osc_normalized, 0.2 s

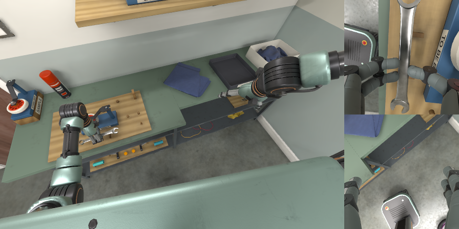R 419 -340 1127, 40 -12 -91, -43 -90 -7, 126, tips 0 -75 146, 12 74 147, -12 74 147. L 482 321 876, -3 0 -100, 97 23 -3, 10, tips 0 17 130, 12 -10 132, -12 -11 131. Base. Camera 121 -12 1574, 52 -9 -85, -17 -99 0

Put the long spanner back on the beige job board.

[0.000, 0.000, 0.000, 0.000, 0.000, 0.000, -1.00, 0.000, 0.000, 0.000, 0.000, 0.000, 0.000, 0.000, 0.000, 0.000, 0.005, 0.004, -0.098, 0.001, 0.003, -0.014, 1.00, 0.000, 0.000, 0.000, 0.000, 0.000, 0.000, 0.000, 0.000, 0.000, 0.000, 0.000, 0.000]
